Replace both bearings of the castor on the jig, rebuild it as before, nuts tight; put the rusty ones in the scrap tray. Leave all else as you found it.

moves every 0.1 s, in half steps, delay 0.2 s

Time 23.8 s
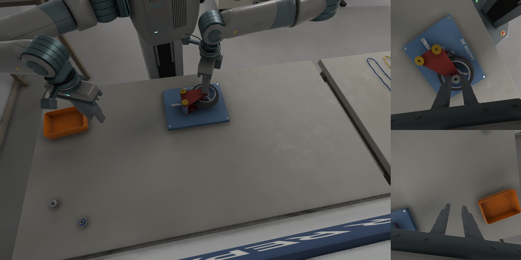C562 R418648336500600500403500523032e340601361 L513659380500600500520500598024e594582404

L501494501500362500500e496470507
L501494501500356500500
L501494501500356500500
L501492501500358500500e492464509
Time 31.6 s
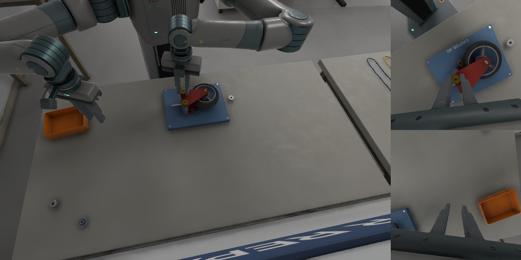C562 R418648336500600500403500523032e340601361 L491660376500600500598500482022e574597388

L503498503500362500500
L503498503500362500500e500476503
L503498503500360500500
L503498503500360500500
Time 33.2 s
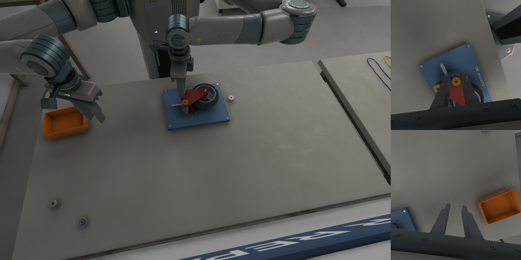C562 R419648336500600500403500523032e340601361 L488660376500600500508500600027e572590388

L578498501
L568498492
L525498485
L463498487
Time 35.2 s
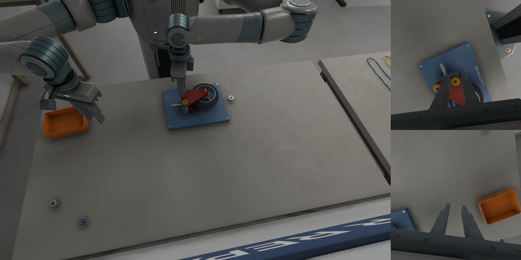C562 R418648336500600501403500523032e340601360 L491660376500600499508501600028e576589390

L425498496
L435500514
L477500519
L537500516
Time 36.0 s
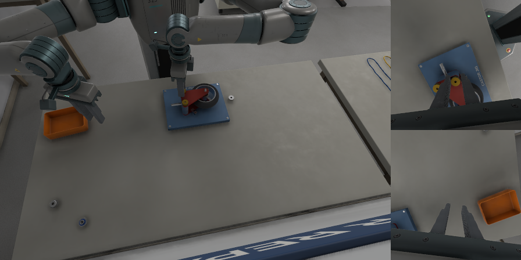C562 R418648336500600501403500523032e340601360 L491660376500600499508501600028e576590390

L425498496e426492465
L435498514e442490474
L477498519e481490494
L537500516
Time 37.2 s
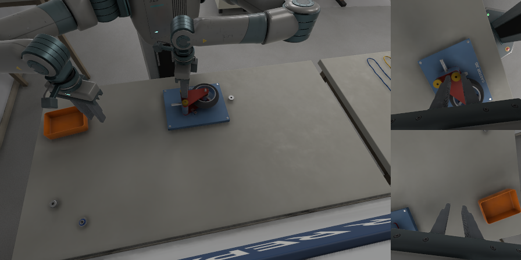C562 R419648337500600500403500523032e340601361 L491660375500600501508499600028e573589389

L578498507
L565498492
L521498484
L461498486
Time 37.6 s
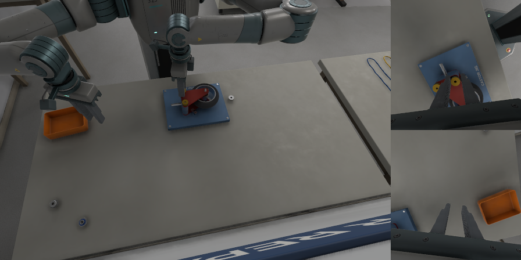C562 R418648336500600501403500523032e340601360 L492660376500600499508501600028e576590390

L425498496
L431498501
hold
L490500496
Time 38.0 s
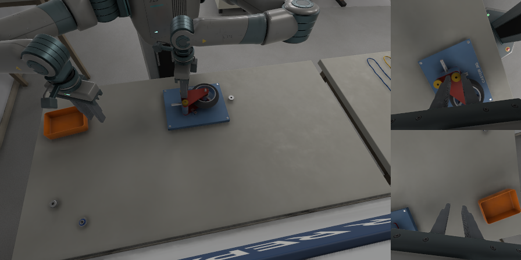C562 R418648337500600500403500523032e340601361 L490660375500600500508499600028e573590388

hold
L502498504
hold
hold
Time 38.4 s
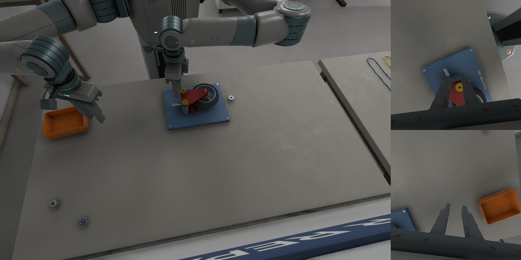C562 R418648336500600500403500523032e340601360 L485660374500600500508500600027e569590386

L508498515
L521498525e520492511
L553498522
L577498506
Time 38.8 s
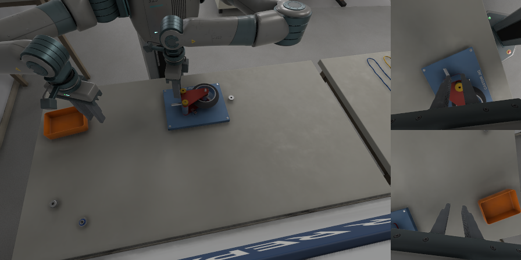C562 R418648336500600500403500523032e340601361 L485660375500600500508500600027e569590386

L562500492
L522498485
L461498486
L423498497
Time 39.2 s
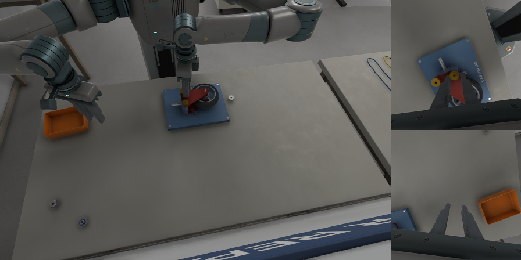C562 R418648336500600500403500523032e340601361 L495660376500600499508501600027e579589391

L438500514
L479500519
L542500517
L574496509
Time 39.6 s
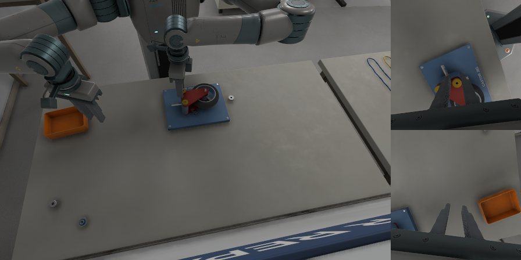C562 R418648336500600500403500523032e340601361 L487660376500600500508500600027e570589387

L548494501
L500492500
L472492498
L474496498
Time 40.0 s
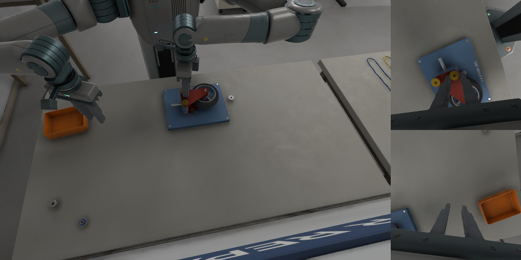C562 R419648336500600500403500523032e340601360 L495660376500600499507501600027e578590391

hold
hold
hold
L502498504500500500473
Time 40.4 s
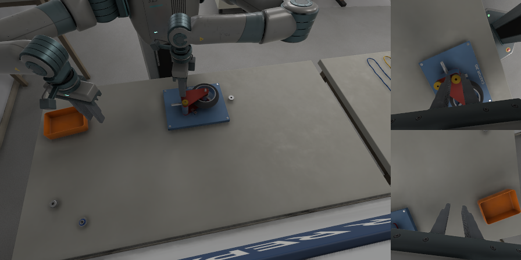C562 R418648336500600500403500523032e340601361 L491659376500600500508500600027e574589389

L500498503
hold
hold
L500498503500476500500
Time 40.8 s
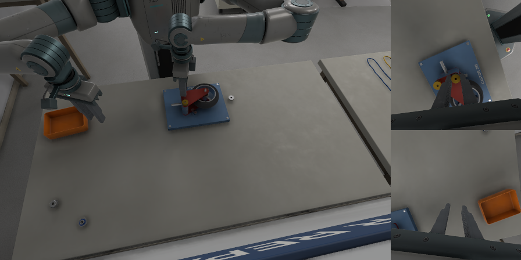C562 R418648336500600500403500523032e340601361 L491659376500600500508500600024e575589389

L500498503500430500500e496484502
L501498501500388500500
L501496501500368500500
L501496501500360500500
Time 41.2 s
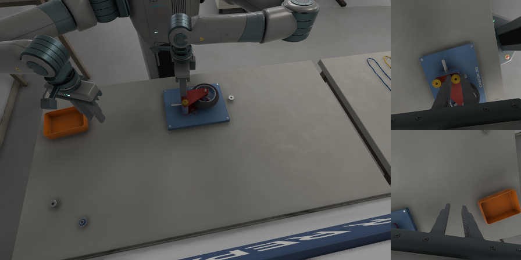C562 R418648336500600500403500523032e340601361 L491659376500600500485500599023e574589389

L501494501500356500500e497470506
L503494500500356500500
L501492499499356501500
L501492499497382500500e500468508
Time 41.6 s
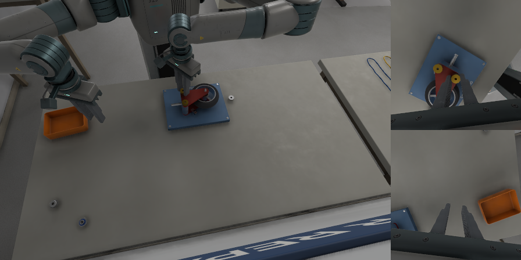C562 R418648336500600500403500523032e340601361 L491659376500600501418500558023e574584390

L504492498499424499500e497474506
L503496500499470499500
hold
hold
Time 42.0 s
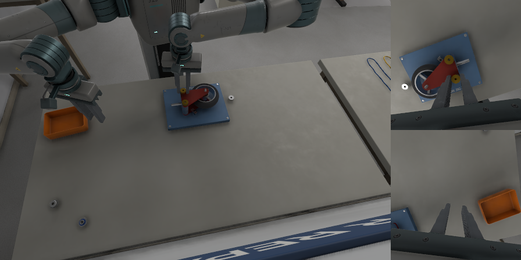C562 R418648336500600500403500523032e340601361 L491658376500600501400500499024e573579391

hold
L506486500499504499500
L513474498499510499500
L542464496499534499500
L575466493499560501500
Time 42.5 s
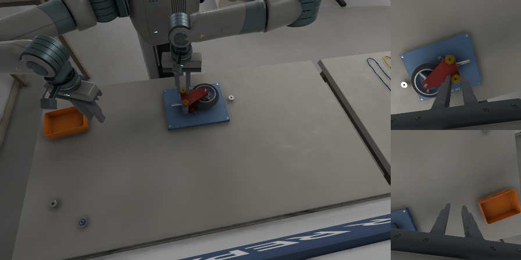C562 R418648336500600500403500523032e340601361 L491658376500600501400500498024e573578391

L613478490500580500500
L634492488500592500500
L644508486500596497500
L644524486499598499500
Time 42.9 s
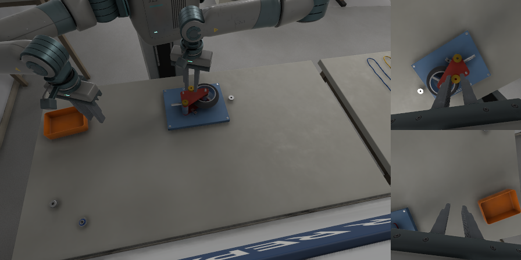C562 R418648336500600500403500523032e340601361 L501653375500600500404500527024e583579397

L635548486499598499500e593562573
L628568488499598499500e582568571
L617584489500598497500e567570563
L603592489499598499500e554568556
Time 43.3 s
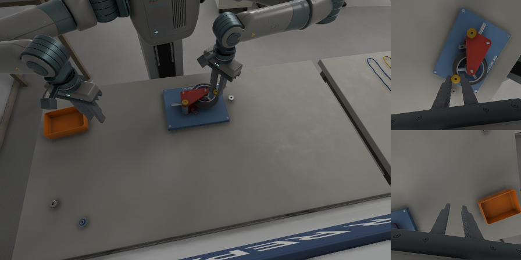C562 R418648336500600500403500523032e340601361 L526656372500600500434500575024e602588410

L575590493499588499500e535562538
L548580498499574499500
L523558502499548499500
L509538503
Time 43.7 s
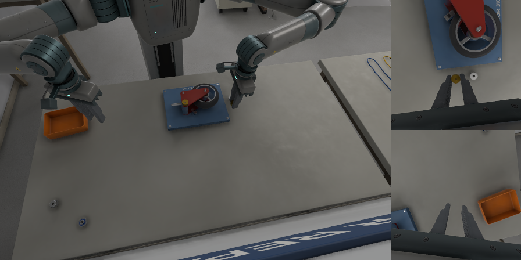C562 R418648336500600500403500523032e340601361 L545672370500600500486500599024e613600421

L501518501
L501508501500502500512
hold
hold
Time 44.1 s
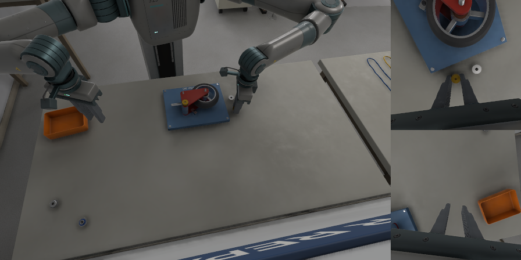C562 R418648336500600500403500523032e340601361 L548681370500600500507500600024e614605422

hold
L499498501
hold
hold
hold
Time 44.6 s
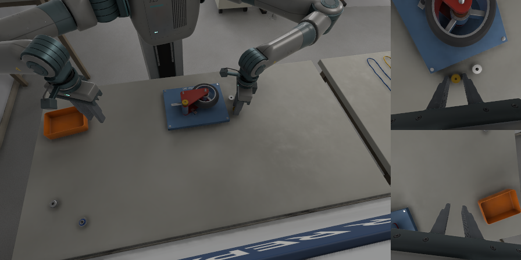C562 R418648336500600500403500523032e340601361 L548681370500600500508500600036e614606422

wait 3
L500498503
hold
hold
L500486503
L496470502500504500500
L480444501500522500500
L457424496500546500504
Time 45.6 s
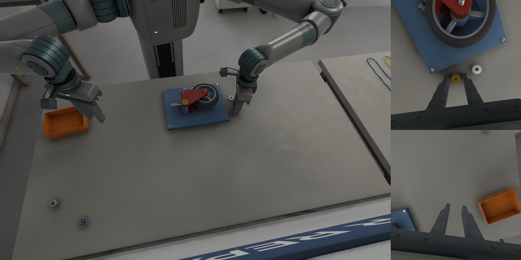C562 R418648336500600500403500523032e340601361 L547680370500600500508500600036e614605422

L426410491500572500500
L399410488500590500500
L376424486500600500500e419454417
L365442487500604500500e403462410
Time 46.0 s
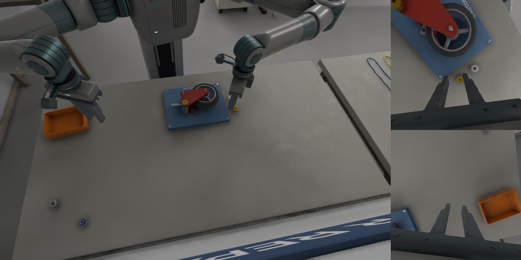C562 R419648336500600500403500523032e340601361 L539667369500600500537500593040e610599418

L358454486500604500500
L358462486499604501500
L368470487499604501500
L382480489499602501500
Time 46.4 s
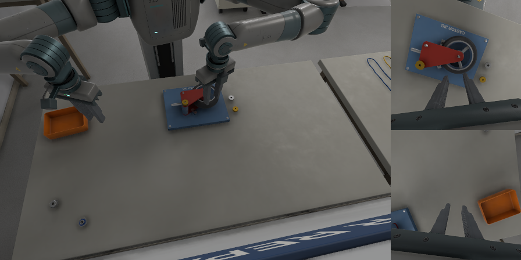C562 R418648336500600500403500523032e340601361 L515657365501600500584499554040e595592402

L412490492500590500500
L439496495500574500500e446504469
L469498498499546501500
L489498500500522503500
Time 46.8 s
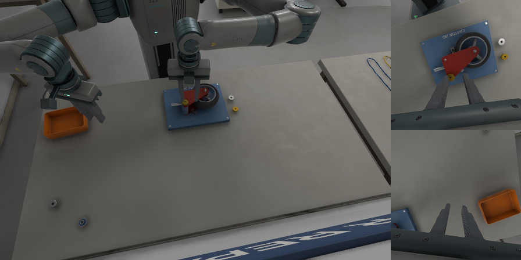C562 R418648336500600500403500523032e340601361 L496654363501600500600499498040e577591390

hold
hold
hold
L500506503
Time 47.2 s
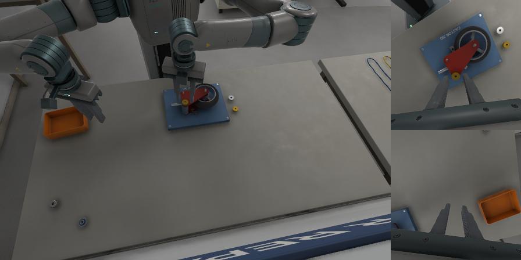C562 R419648336500600500403500523032e340601361 L493654362500600500598500483040e574591388

L500512503499500499500
L502522504
L502524504
L500524503
L501520501
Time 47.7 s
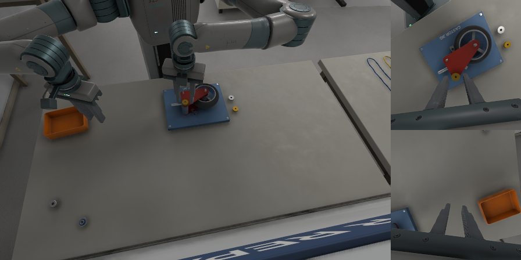C562 R418648336500600500403500523032e340601361 L493656363500600500598500483040e574592388

L501512501
L500506503
hold
L500500503500500500460
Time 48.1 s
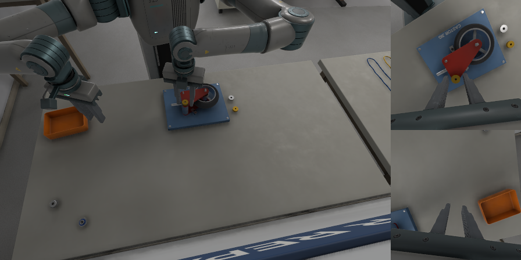C562 R418648336500600500403500523032e340601361 L493660363500600500598500483040e574595388

hold
hold
hold
hold
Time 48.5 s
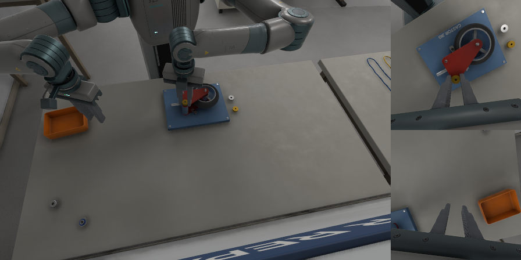C562 R418648336500600500403500523032e340601361 L493660363500600500598500483023e574595388

hold
L503498503500454500500
L503498503500408500500
L503498503500372500500e499484501
L503498503500364500500
L503498503500362500500
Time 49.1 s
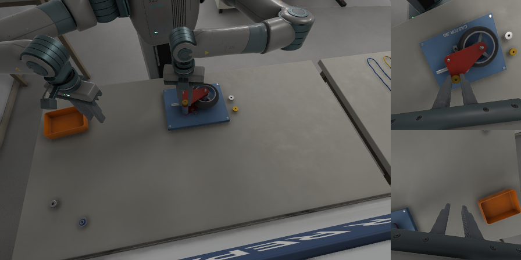C562 R418648336500600500403500523032e340601361 L493660363500600500600500505022e574595388

L503498503500362500500
L503498503500362500500e497478503
L503498503500370500510
L503498503500408500505
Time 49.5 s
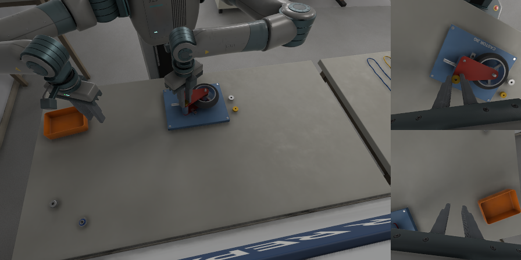C562 R418648336500600500403500523032e340601361 L493660363500600500564500577022e574592388

L500498503500452500500
L500498503
L496498502
L479498505
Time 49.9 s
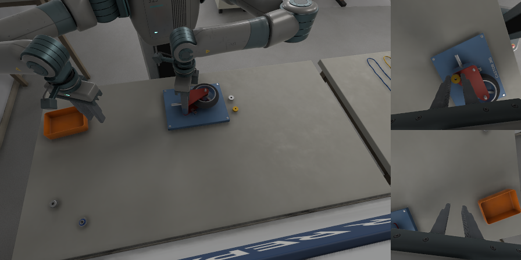C562 R418648336500600500403500523032e340601361 L493660363500600500509500600027e574589389

L462498508
L469498512
L496498513
L544498508
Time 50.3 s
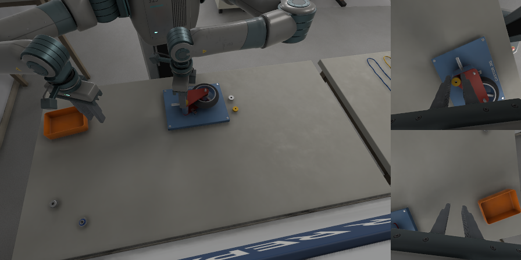C562 R419648336500600500403500523032e340601361 L490660363500600500508500600027e571589388

L576498500
L568498492
L526498486
L464498489
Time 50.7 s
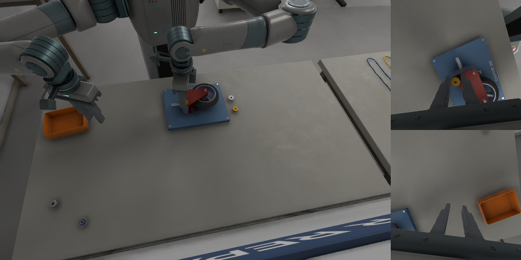C562 R418648336500600501403500523032e340601361 L493660363500600499508501600028e575589389

L425500499e434490469
L435500514e448492476
L478500521
L540500518
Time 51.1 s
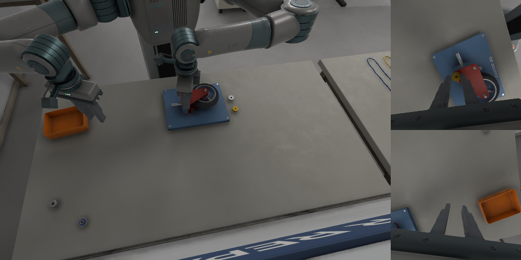C562 R419648337500600500403500523032e340601361 L493660362500600501508499600028e573589388

L578498507
L566496493
L525498485
L463498487
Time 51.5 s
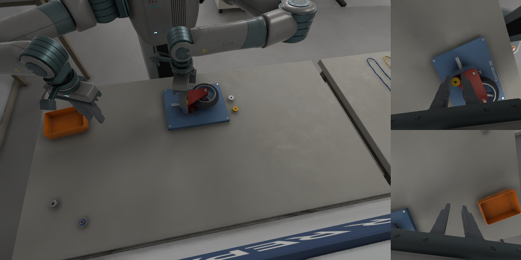C562 R418648336500600501403500523032e340601360 L494660363500600500508500600028e575589389

L425500496
L435500514
L478500521
L540498518e539494520
